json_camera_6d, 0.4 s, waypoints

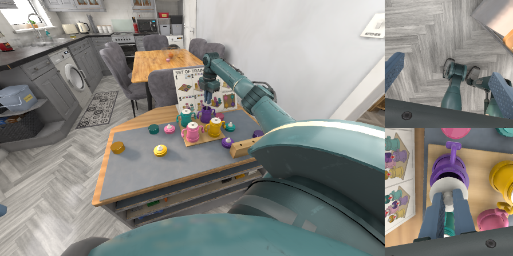R 85 -152 718, 0 75 66, 60 53 -60, 12. L -460 205 244, 0 76 65, 71 -46 53, 110. Base. Head -38 41. Camera 513, 0 -75 -66
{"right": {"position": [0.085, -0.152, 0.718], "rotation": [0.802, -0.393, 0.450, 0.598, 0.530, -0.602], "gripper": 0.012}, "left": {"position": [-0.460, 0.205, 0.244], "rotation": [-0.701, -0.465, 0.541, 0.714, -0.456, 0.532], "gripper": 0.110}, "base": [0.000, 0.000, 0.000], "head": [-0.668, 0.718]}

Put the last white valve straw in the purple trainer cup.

{"right": {"position": [0.086, -0.129, 0.738], "rotation": [0.797, -0.397, 0.456, 0.604, 0.526, -0.598], "gripper": 0.000}, "left": {"position": [-0.460, 0.204, 0.244], "rotation": [-0.701, -0.465, 0.541, 0.714, -0.455, 0.532], "gripper": 0.110}, "base": [0.000, 0.000, 0.000], "head": [-0.666, 0.718]}
